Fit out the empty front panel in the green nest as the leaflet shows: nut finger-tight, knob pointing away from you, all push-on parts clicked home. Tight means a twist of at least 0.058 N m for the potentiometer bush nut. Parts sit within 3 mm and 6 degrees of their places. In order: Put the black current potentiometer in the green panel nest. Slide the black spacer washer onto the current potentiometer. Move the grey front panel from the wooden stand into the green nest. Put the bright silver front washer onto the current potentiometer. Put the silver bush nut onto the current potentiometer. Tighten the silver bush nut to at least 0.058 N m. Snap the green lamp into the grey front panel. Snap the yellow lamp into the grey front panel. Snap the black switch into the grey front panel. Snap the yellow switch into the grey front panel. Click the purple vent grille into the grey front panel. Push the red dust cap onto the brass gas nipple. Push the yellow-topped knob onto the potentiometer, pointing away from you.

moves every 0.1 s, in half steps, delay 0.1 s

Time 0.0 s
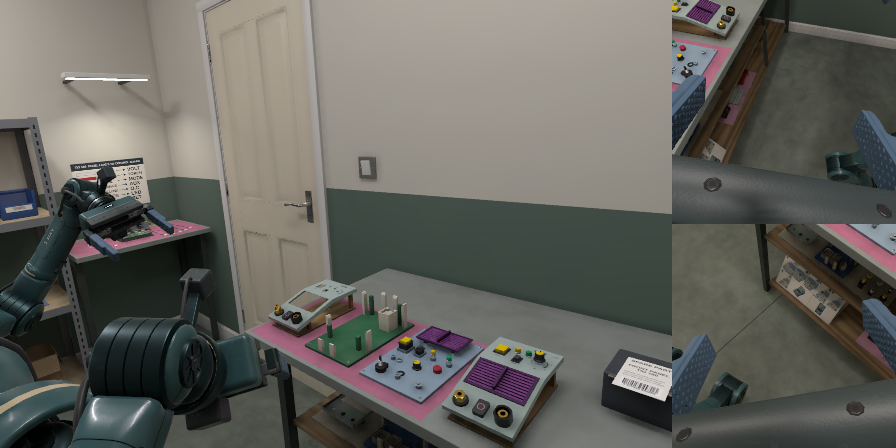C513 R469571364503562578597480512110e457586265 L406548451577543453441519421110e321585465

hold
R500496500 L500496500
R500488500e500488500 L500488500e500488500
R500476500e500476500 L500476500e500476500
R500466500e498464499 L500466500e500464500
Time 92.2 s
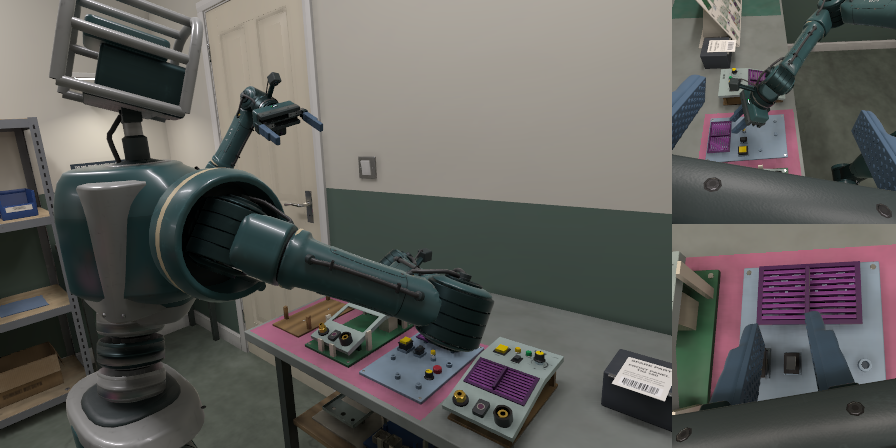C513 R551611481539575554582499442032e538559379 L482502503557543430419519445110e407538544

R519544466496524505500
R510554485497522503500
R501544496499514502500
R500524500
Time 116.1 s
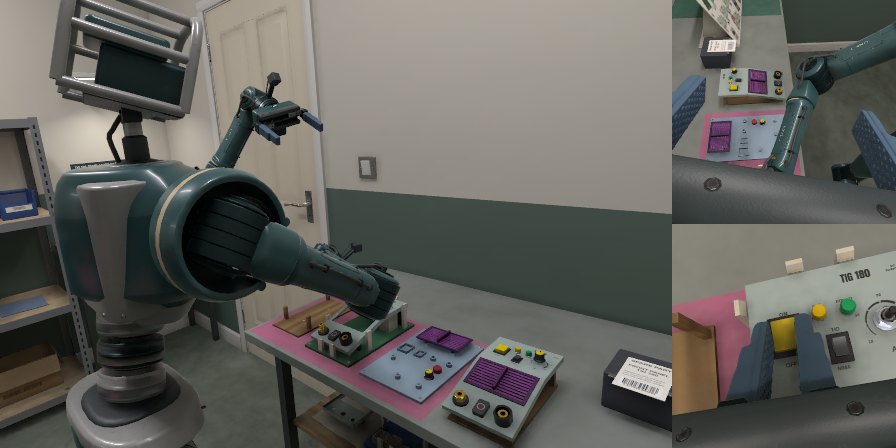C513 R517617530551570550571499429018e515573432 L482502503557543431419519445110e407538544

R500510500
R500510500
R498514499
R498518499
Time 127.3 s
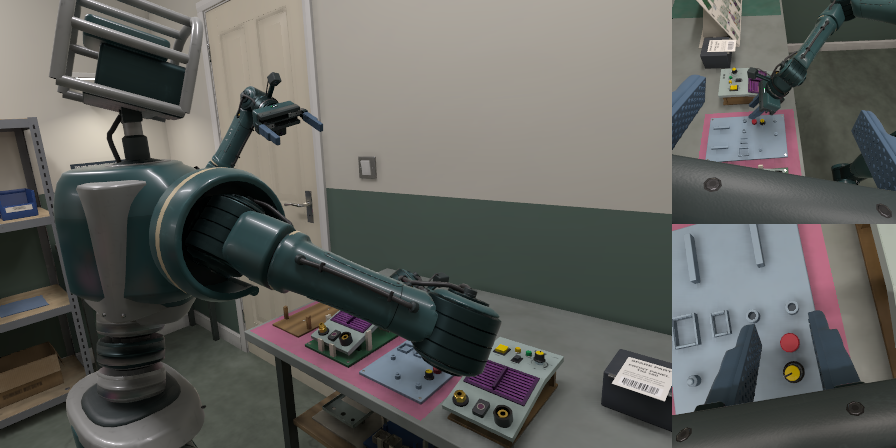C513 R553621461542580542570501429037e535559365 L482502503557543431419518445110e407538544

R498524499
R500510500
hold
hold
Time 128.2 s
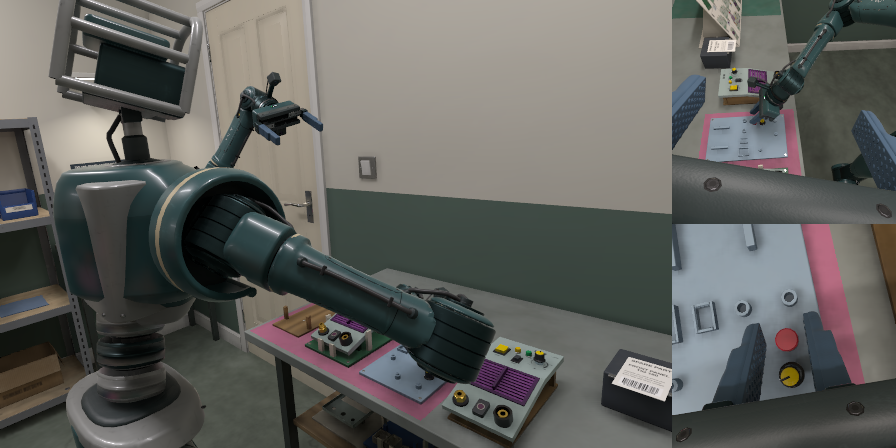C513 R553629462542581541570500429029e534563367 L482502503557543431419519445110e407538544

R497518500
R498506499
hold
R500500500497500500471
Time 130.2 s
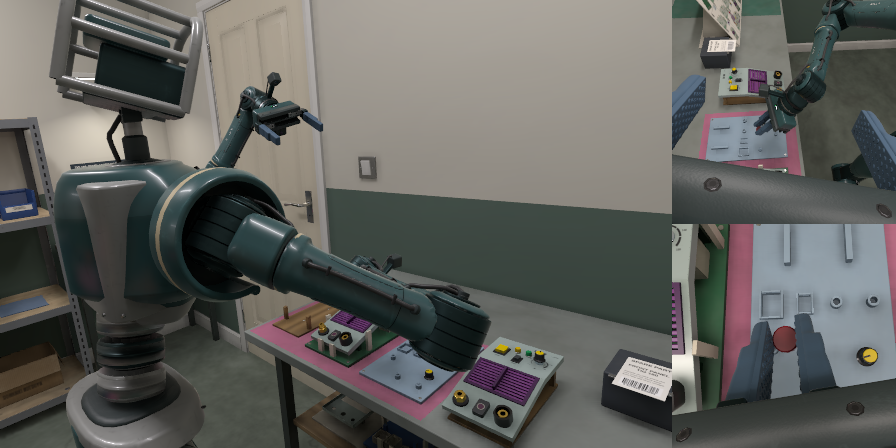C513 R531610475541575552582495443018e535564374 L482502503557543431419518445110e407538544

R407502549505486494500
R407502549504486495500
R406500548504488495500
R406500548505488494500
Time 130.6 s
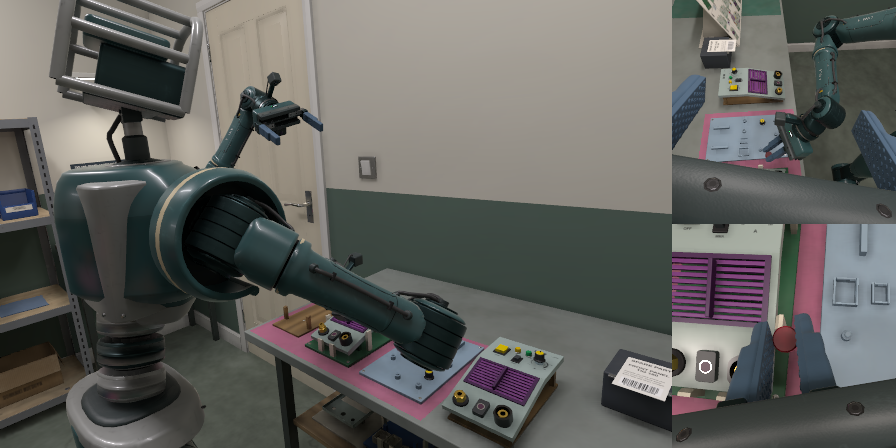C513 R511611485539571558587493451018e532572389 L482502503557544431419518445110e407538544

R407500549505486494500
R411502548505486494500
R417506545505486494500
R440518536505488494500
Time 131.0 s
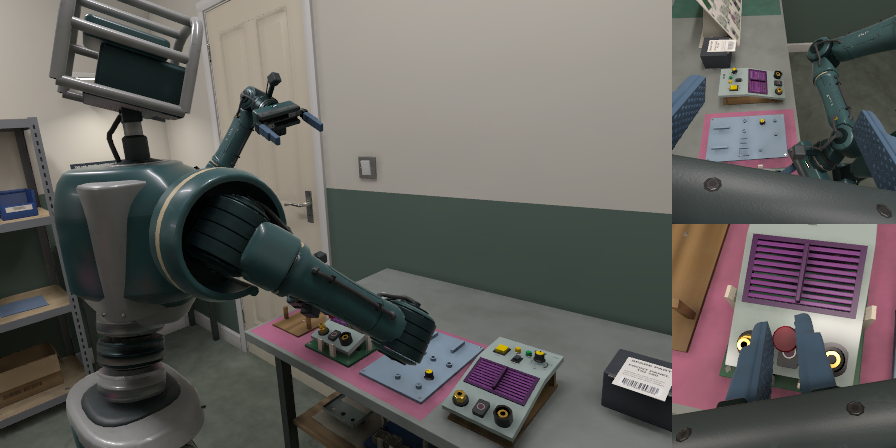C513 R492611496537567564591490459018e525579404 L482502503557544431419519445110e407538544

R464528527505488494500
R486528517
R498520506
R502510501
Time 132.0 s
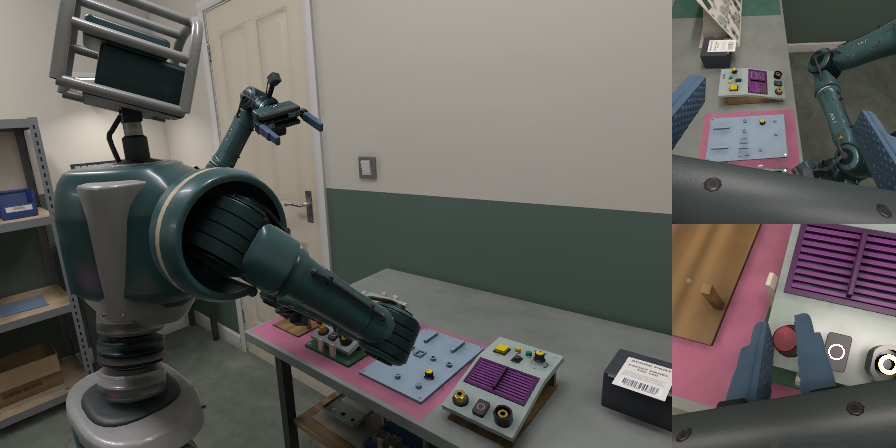C513 R486617501535564568593488464018e520583410 L482502503557543431419519445110e407538544

R502510504
R503510503
R502510501
R502510501
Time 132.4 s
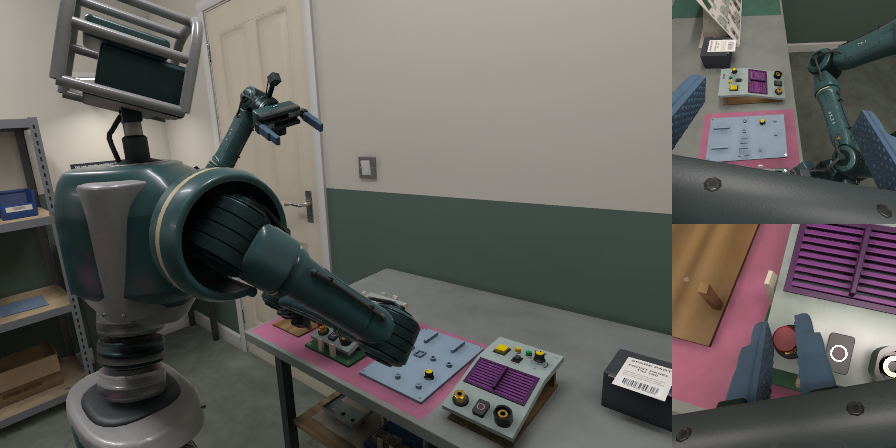C513 R486619502534565568593489464018e520583410 L482502503557543431419518445110e407538544

R502510501
R502510501
R503510503
R503512503
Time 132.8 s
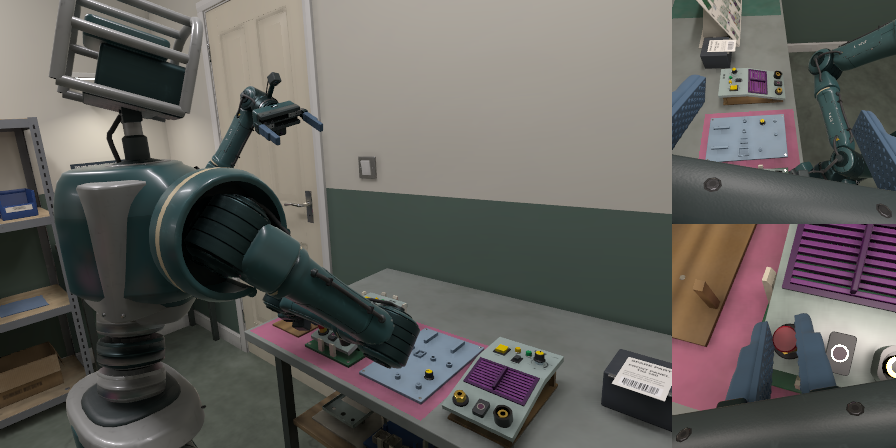C513 R486621502534564569593489464018e519583409 L482502503557543431419519445110e407538544

hold
hold
R502504501
R500500500498500499510
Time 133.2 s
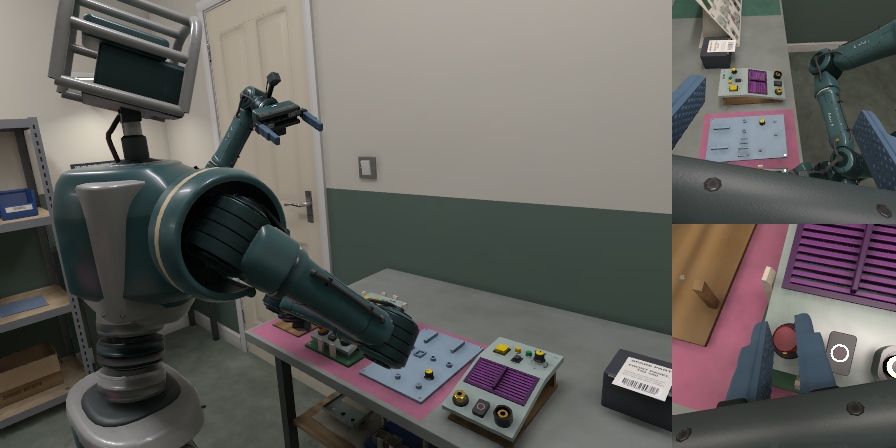C513 R486621502534564569593489464018e519583409 L482502503557544431419519445110e406538544

R500500500498500499507
hold
hold
R500494497499500502500
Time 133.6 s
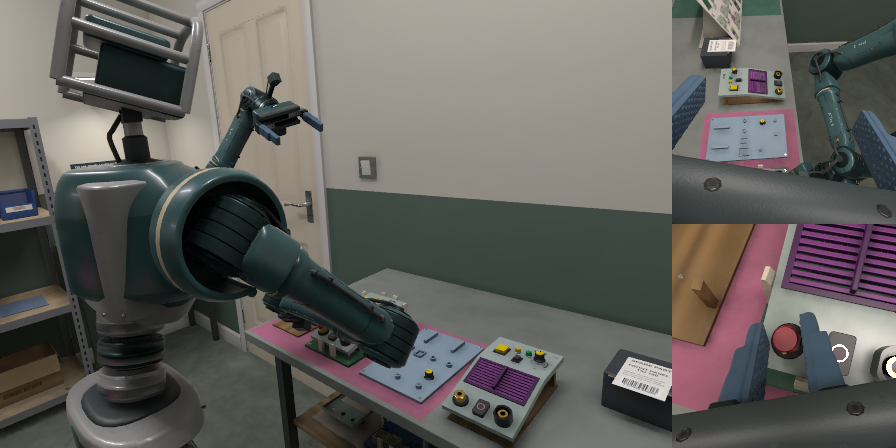C513 R487621502534565568593488464025e519583410 L482502503557543431419518445110e406538544

R496466489495502503500
R501438477489506506510
R530448462481510510500
R564478450477512512500
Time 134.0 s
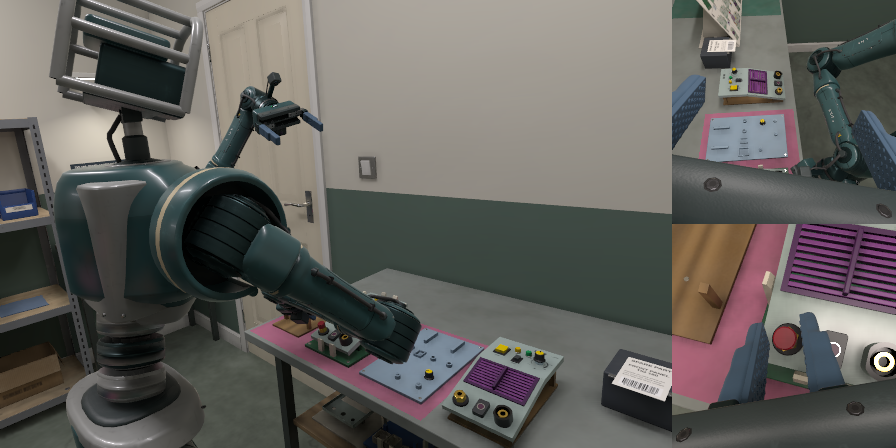C513 R486614500534568565592489463025e521581411 L482502503557543431419519445110e407538544

R588496444475514513500
R595500439476514516500
R595502439476514516500
R595502439477512514500
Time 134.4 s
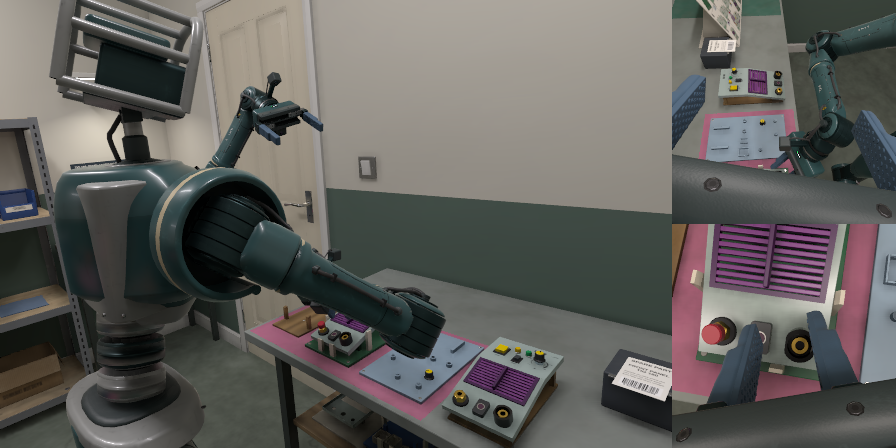C513 R502611488531581549590492456035e529574401 L483502503557543431419519445110e407538544

R595502439477512514500
R596502438476514516500
R595502439477514517500
R595500439477512517500
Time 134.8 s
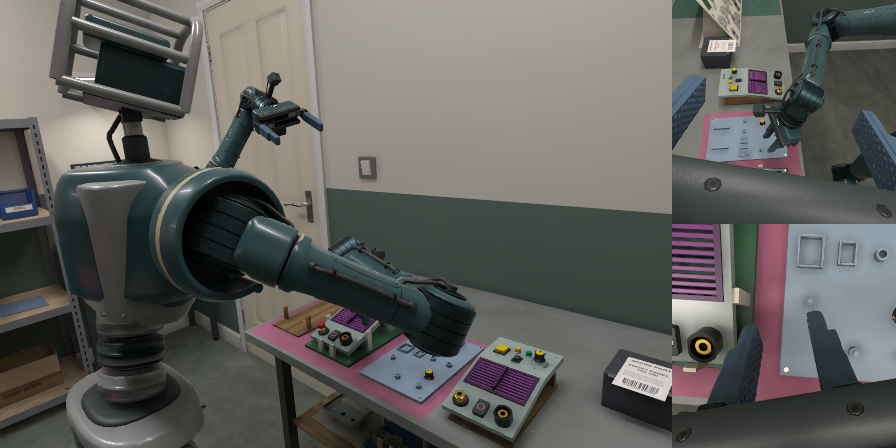C513 R522612475525591532586495449035e536566387 L482502503557543431419519445110e406538544

R592502439477512517500
R584508443479514519500
R562522456479514519500
R539538470479512519500
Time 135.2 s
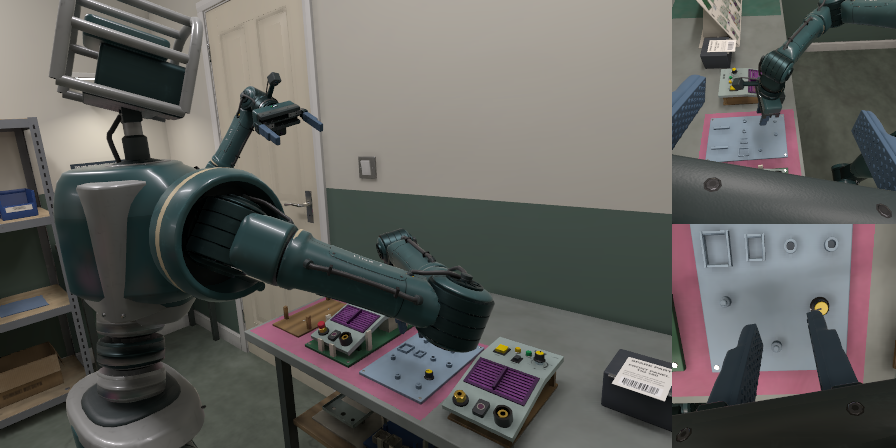C513 R541612462514598516581498442035e538559378 L482502503557543431419519445110e406538544

R517554483479512519500
R502562491483512517500
R495548496488508511500
R498526499
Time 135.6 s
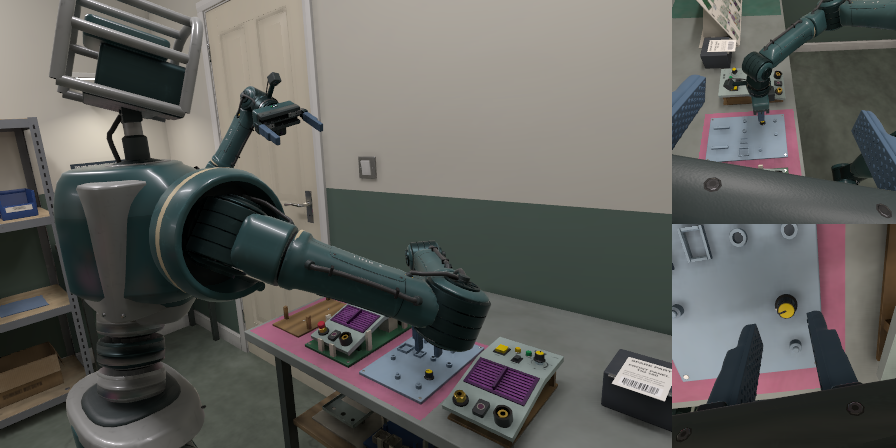C513 R546622458501600501576500435035e537561382 L482502503557543431419519445110e406538544

R500510500
hold
hold
hold
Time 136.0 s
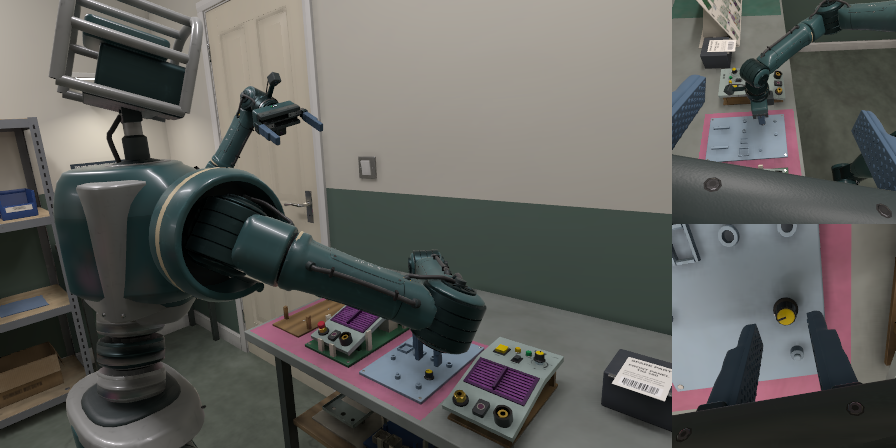C513 R545626457499600499575500434035e537563384 L482502503557543431419519445110e407538544

R500518497503500500492
R500538497506502500500
R500542497
R500532500
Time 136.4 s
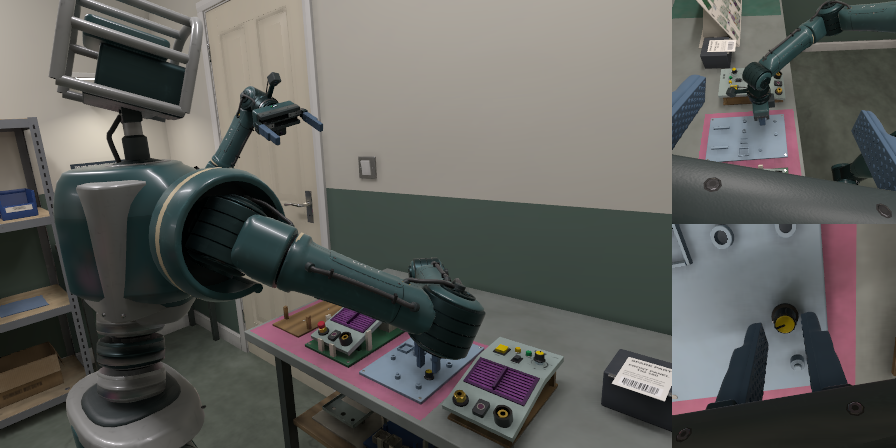C513 R545631457500600501575501433027e536564383 L482502503557543431419519445110e407538544

R500518500
R500506500
hold
R500500500500500500473
hold
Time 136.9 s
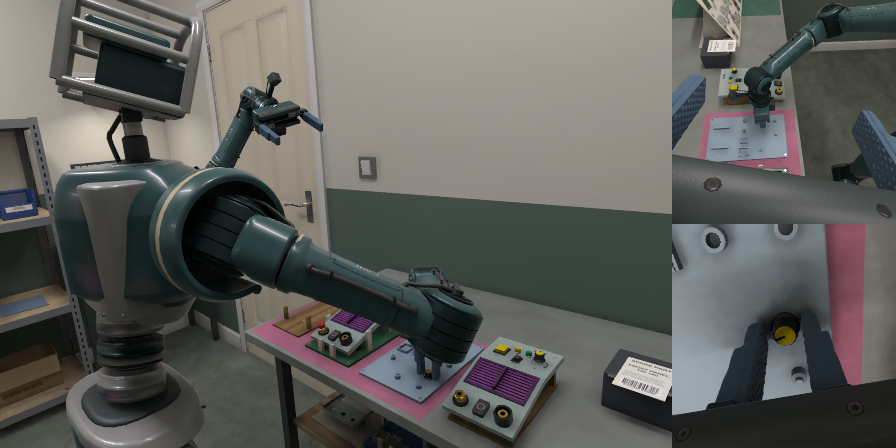C513 R545634457500600502575501433027e536566383 L482502503557543431419519445110e407538544

hold
hold
hold
hold
R500466500500510500500
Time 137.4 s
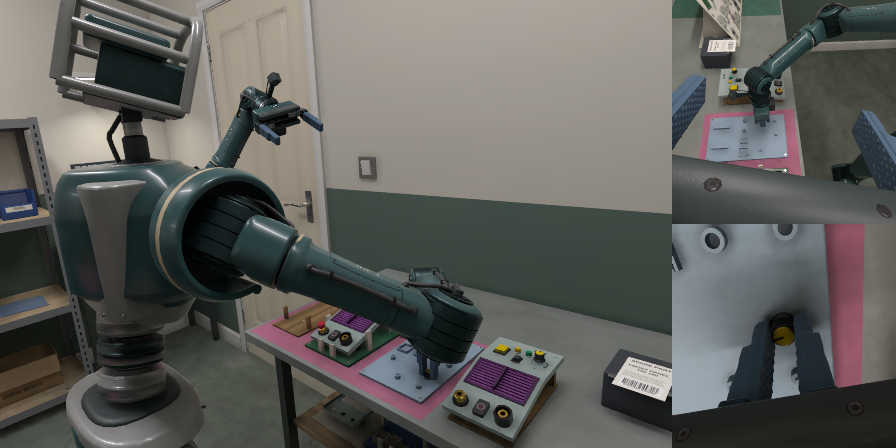C513 R545634457499600501575501433017e535566383 L482502503557543431419519445110e407538544

R500434500500520500500
R500414503501538498500
R496416507500552500500
R493428523498560499500
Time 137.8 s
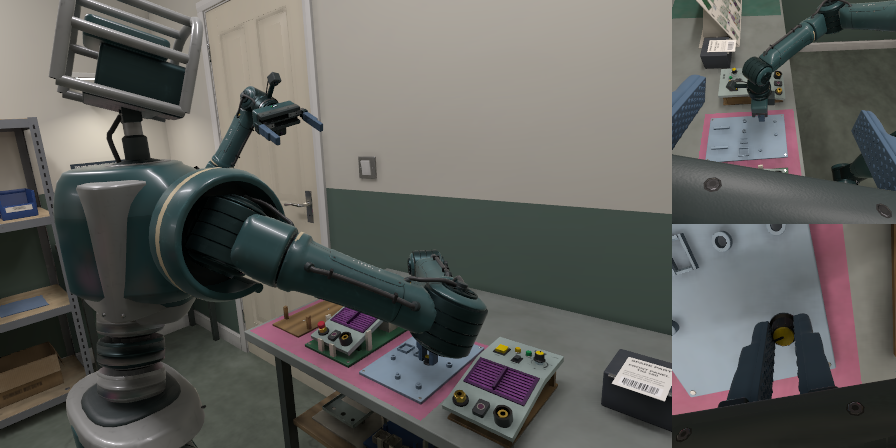C513 R545623457500600502564502423017e537562381 L482502503557543431419519445110e407538544

R488448545499560502500
R482468567499560502500
R479484582500560500500
R474492591500560500500
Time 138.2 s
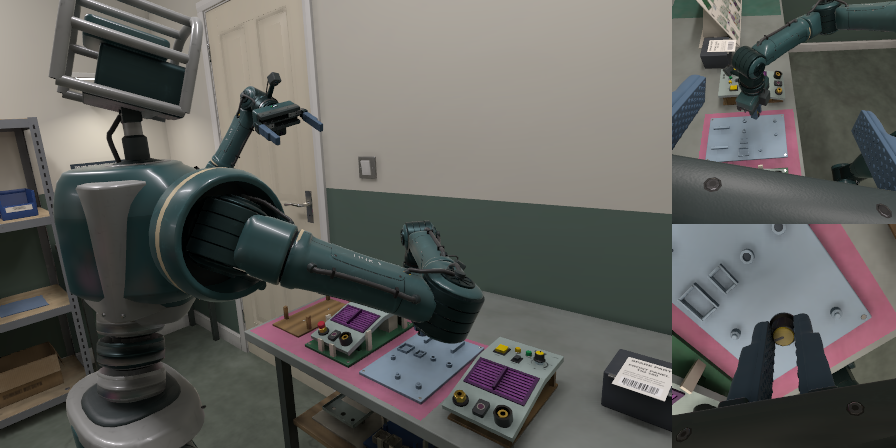C513 R543611466500600501526501403017e538561390 L482502503557543431419519445110e407538544

R474492594501560498500
R474492594501560498500
R476494593500560500500
R476494593500560500500
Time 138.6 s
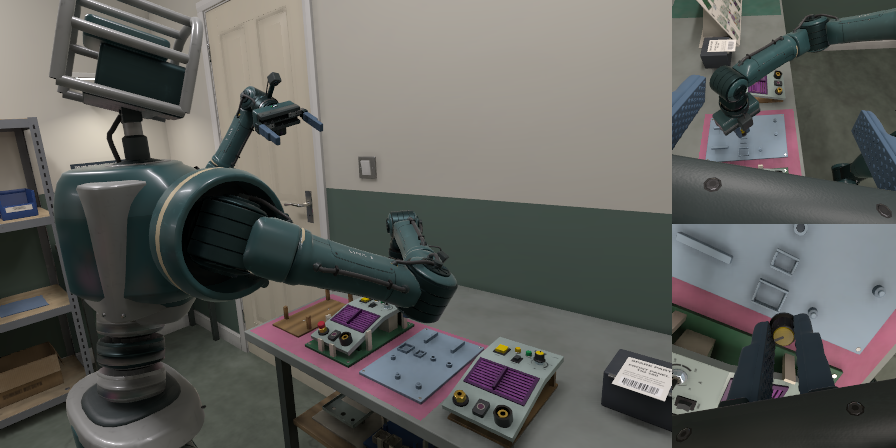C513 R538610485501600500482500402017e533563410 L482502503557544431419519445110e407538544

R476492593501560498500
R474492591501560498500
R477496588503560500500
R480506572503558500500
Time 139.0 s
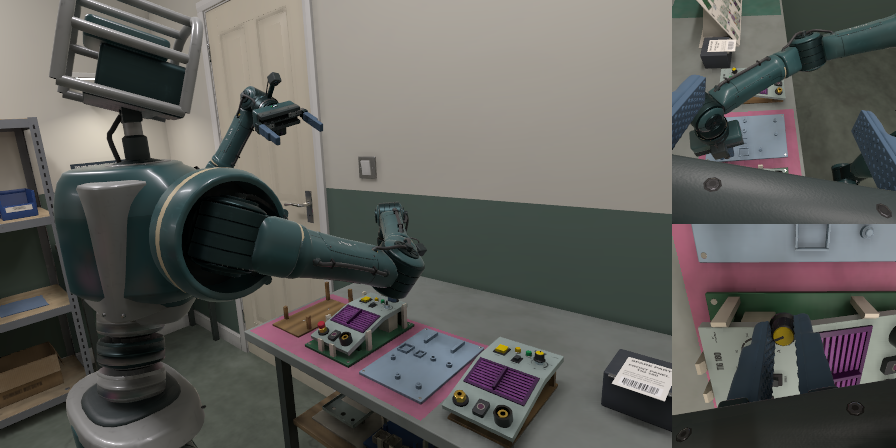C513 R533608504500600499442499419017e524560431 L482502503557544431419519445110e407538544

R486516554502552501500
R494518529500532500500
R498516511501512498500
R502510501501502498500
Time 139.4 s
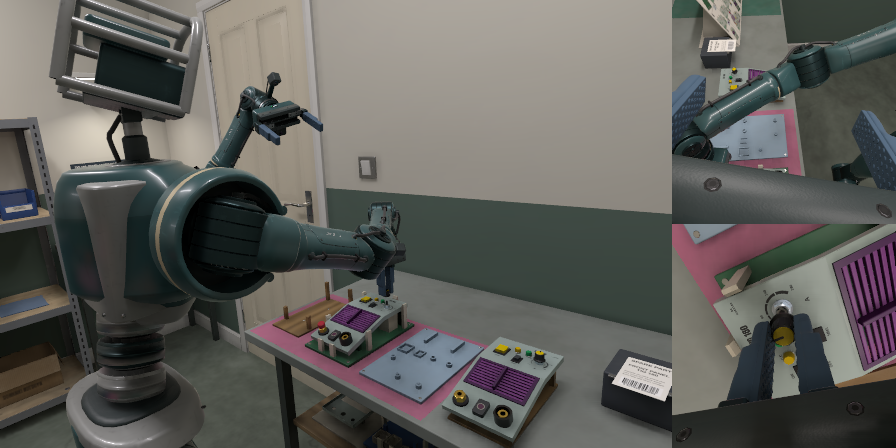C513 R529611516499600499417498444017e514557443 L482502503557543431419519445110e407538544

hold
hold
hold
R500502500
R501506498499502502500
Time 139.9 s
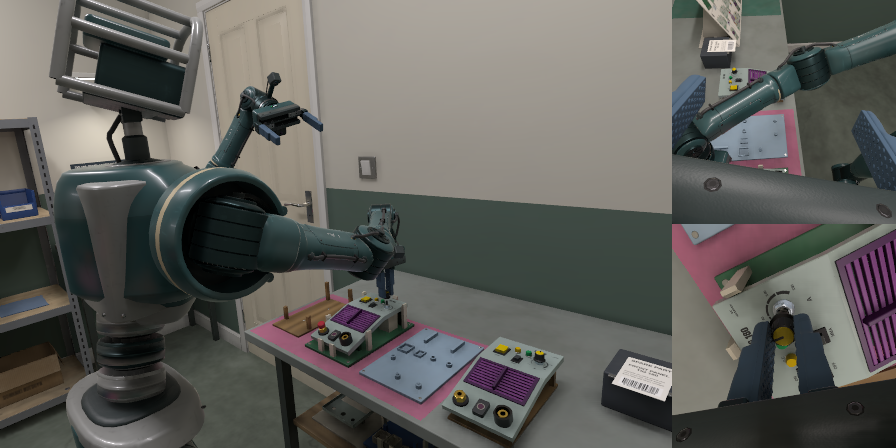C513 R529612516500600499417499444017e514557443 L482502503557543431419519445110e407538544

R501510498
R500512500500502500500
R499512502
R500510500
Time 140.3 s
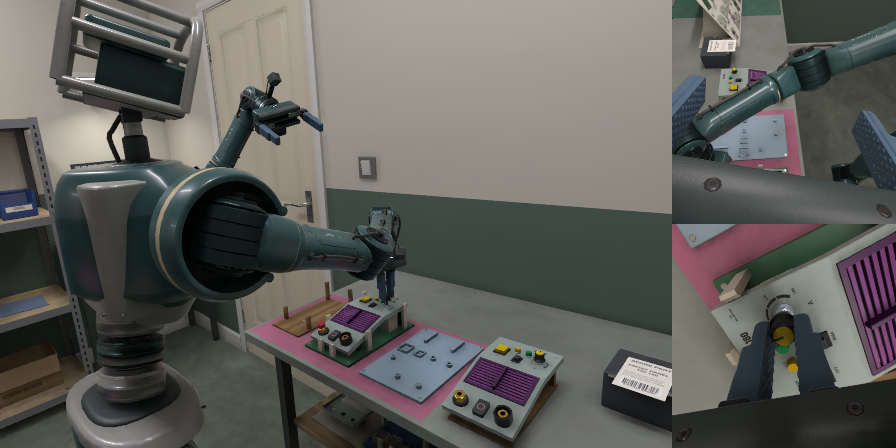C513 R530614516499600499416499445017e513558443 L482502503557543431419518445110e407538544

R500510500
R500512500
R500512500
R500510500
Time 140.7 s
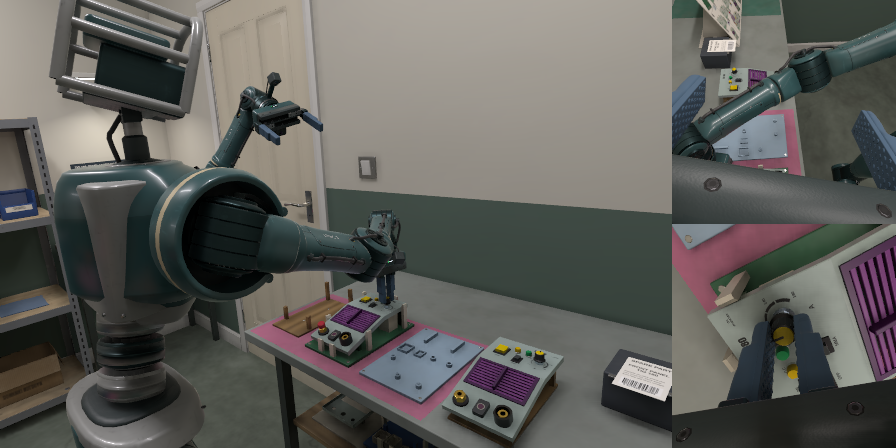C513 R529616516499600499416499446017e513558443 L482502503557543431419519445110e407538544

R498510499
R498514499
R498518499
R498522499
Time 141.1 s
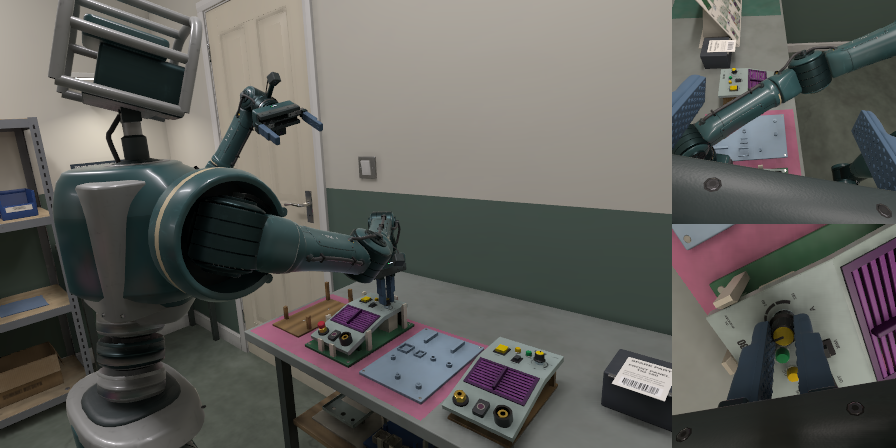C513 R529617516500600499416499446017e513559443 L482502503557543431419519445110e407538544

R498524499
hold
hold
hold
R500512497
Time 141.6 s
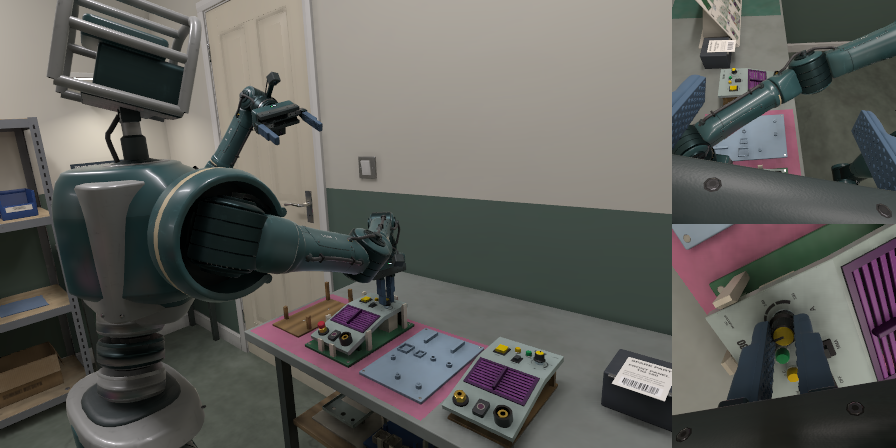C513 R529617516500600499416500446017e512559444 L482502503557544431419519445110e406538544

R500502497499500502510
R500500497499500502507
hold
hold
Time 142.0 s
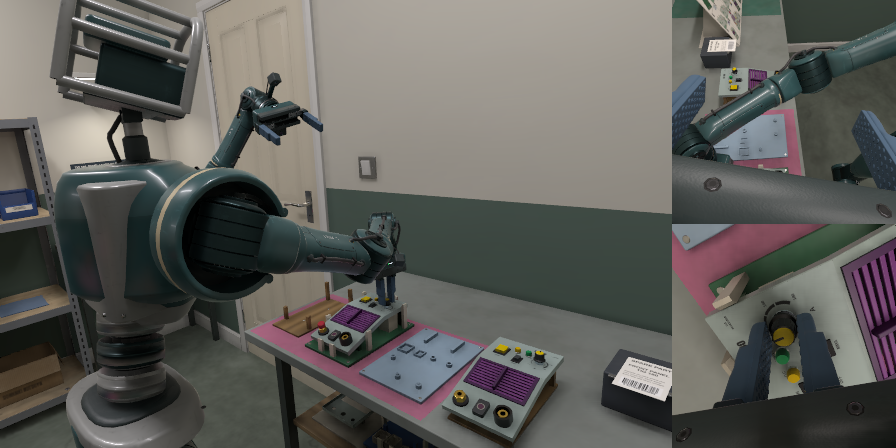C513 R529617516499600499416499446024e513559443 L483502503557543431419518445110e406538544

R500494500
R500472500
R501446498500500500540
R501434490500500500540
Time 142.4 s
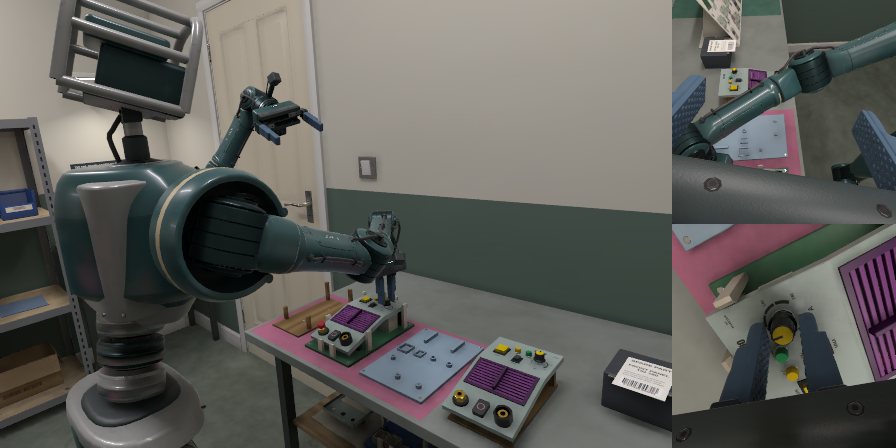C513 R529615516499600499416499446024e513558443 L482502503557543431419518445110e407538544

R501434477500500500540e535486475
R501440459500500500538
R500442445
R501442438
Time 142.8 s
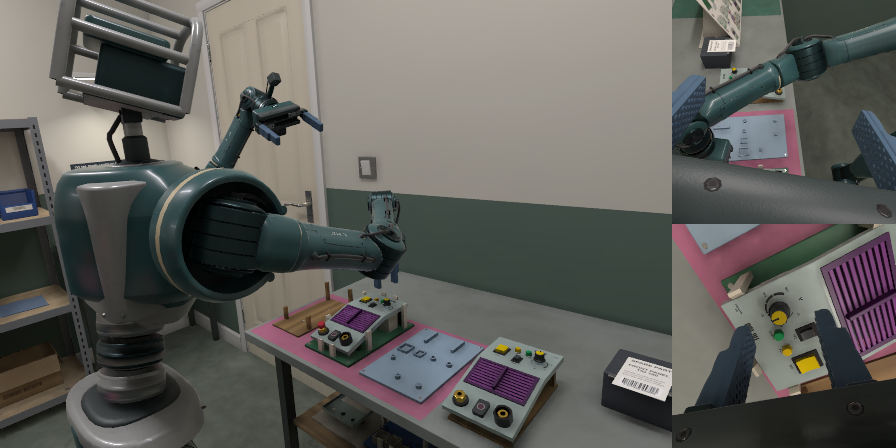C513 R530601511500600499416499446050e520556438 L482502503557543431419518445110e407538544

R500446442e543484453
R500468463e530480468
hold
R500500497
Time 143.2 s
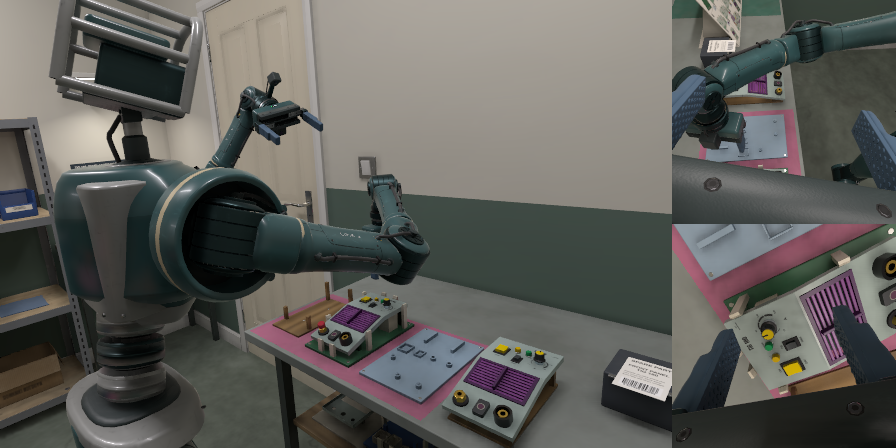C513 R530591501500600500416500446070e528554428 L482502503557543430419519445110e407538544

hold
R500500500
hold
hold
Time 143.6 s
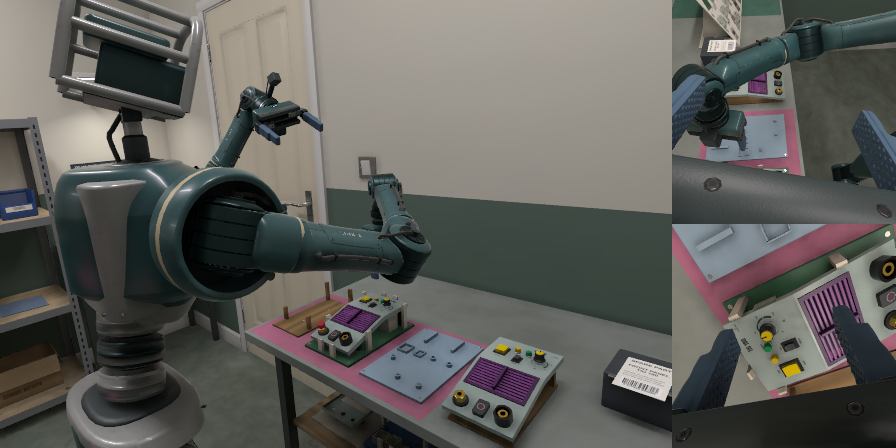C513 R530590500499600499416499446070e528554428 L482502503557543431419519445110e406538544

hold
hold
hold
hold
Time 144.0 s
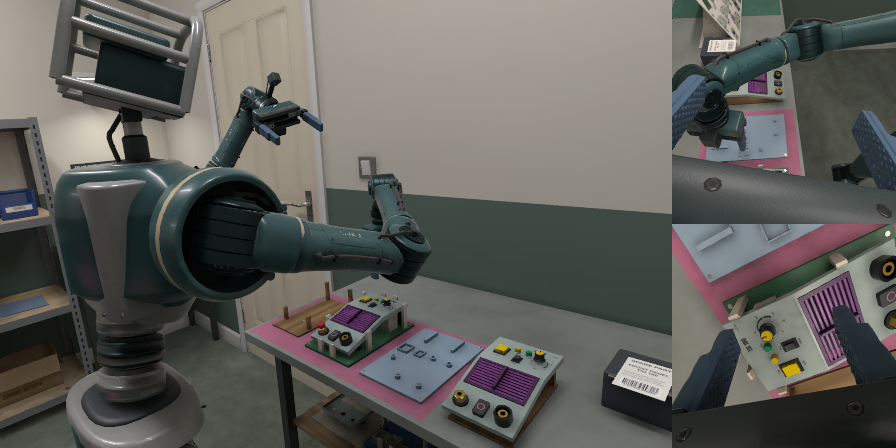C513 R530591500499600499416499446070e528554428 L482502503557543431419519445110e406538544

done
